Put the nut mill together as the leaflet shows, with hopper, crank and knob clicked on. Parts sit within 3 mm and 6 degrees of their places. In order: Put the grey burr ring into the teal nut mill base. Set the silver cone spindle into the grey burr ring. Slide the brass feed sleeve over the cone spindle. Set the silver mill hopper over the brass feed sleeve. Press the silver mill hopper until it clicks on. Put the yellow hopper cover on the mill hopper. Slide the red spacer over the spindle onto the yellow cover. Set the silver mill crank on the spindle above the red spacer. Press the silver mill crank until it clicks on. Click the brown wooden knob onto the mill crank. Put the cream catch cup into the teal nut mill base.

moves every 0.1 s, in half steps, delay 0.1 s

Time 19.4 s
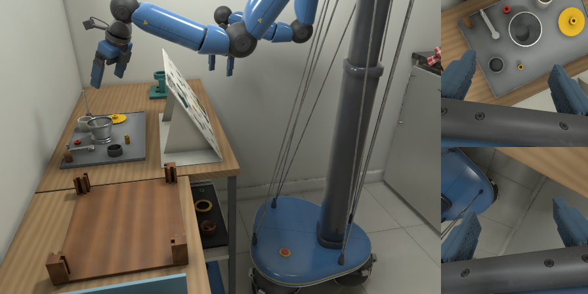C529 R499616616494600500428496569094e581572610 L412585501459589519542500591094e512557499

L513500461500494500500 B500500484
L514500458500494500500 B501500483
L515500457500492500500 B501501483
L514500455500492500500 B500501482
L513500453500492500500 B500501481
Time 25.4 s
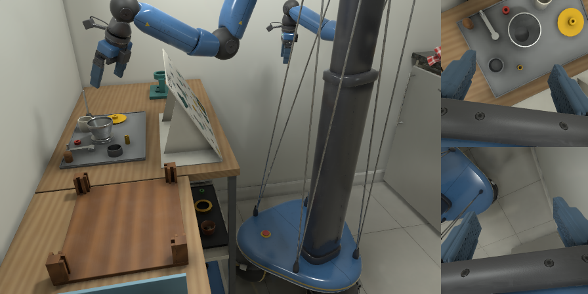C529 R577616662496600505506496600094e626572596 L412585501459589519542500591094e501565524

hold
L501500498500498500500
hold
hold
hold
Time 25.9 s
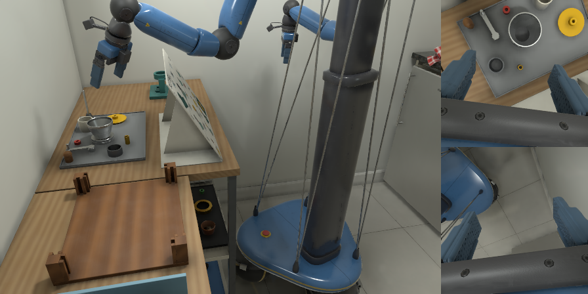C529 R577616662496600505506496600094e626572596 L412585501459589519541500591094e501565524

E512500
E538501
E571501
E603502
E627502
E640503
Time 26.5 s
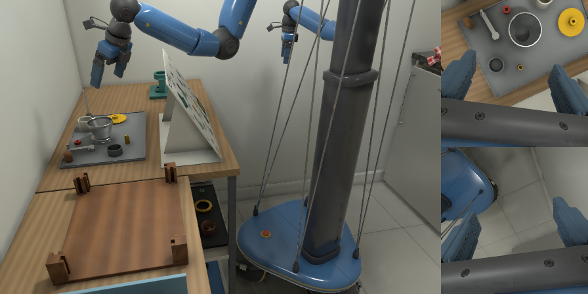C529 R577616663496600505506496600094e626572596 L412585501459589519541500591094e501565524

E638502
E623502
E596502
E561501
hold
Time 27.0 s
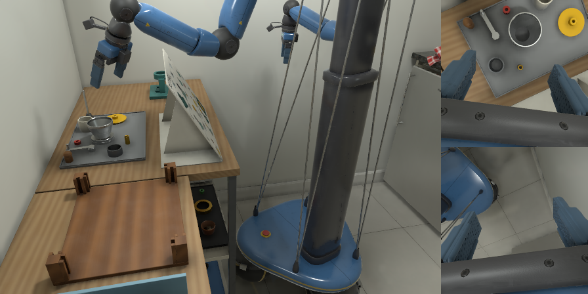C529 R577616663496600505506496600094e626572596 L412585501459589519541500591094e501565524

hold
hold
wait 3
E499500
E486500
E458500
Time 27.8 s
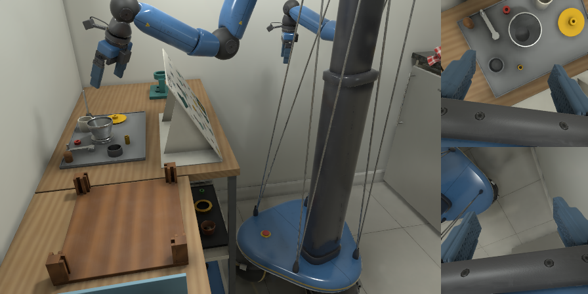C529 R577616663496600505506496600094e626572596 L412585501459589519541500591094e501565524

E425500
E398500
E388500
E397500
E426500
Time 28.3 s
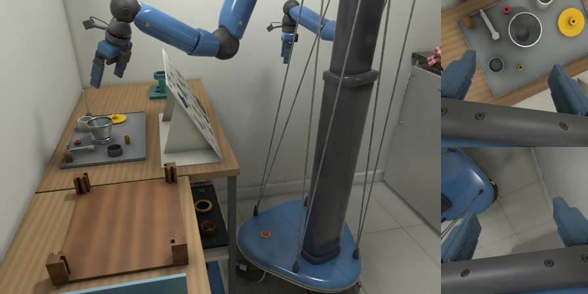C529 R577616662496600505506496600094e626572596 L412585501459589519541500591094e501565524

hold
hold
hold
hold
hold
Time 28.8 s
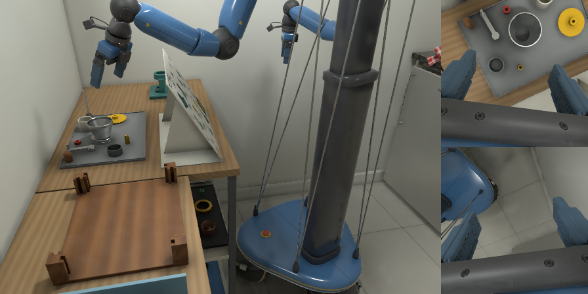C529 R577616663496600505506496600094e626572596 L412585501459589519541500591094e501565524

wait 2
R510522493 L499514499499508499476
R519548485500502500500 L497528494499518499500
R529568476501504501500 L498542491499526496500
R538582468501506501500 L496552490499532496500
R544588457 L495556488496534496500
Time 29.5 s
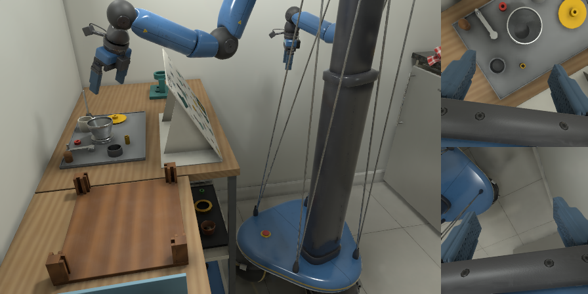C529 R582628659496600505508495600094e631572589 L411593500464590524555500584094e499563522

R546586452503504500500 L495558488496536496500
R549582450503506500500 L496560490496536496500
R550580445 L496560490496536496500
R552574438501504501500 L495560488494536497500
R552570433501506501500 L496560487494536497500
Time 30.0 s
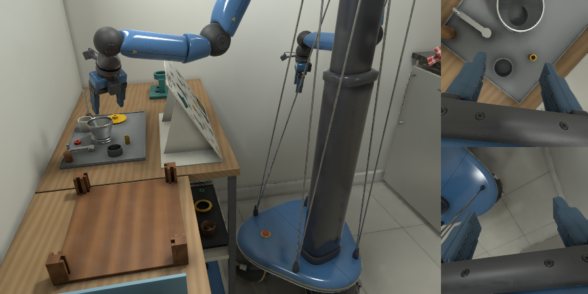C529 R595651645496600506512494599094e640570575 L410609497478592531580499560070e492559518

R552566430 L498560489494536497500
R553560427503504500500 L499560490494536497500
R554556423503504500500 L505562493493534498500
R554552420500504500500 L507560496494532500500
R553544419500504500500 L509548498494526500500
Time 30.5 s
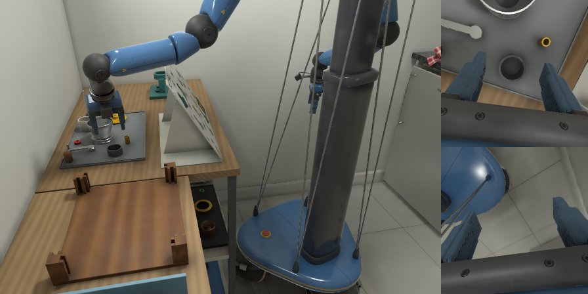C529 R611670622495600508517493598094e646565561 L410629494492594532596499527070e483551513

R550538421501504501500 L507534499494520500500
R541528435 L506520500
R529518452500502500500
R515508475501502499500 L500500500500500500500
hold
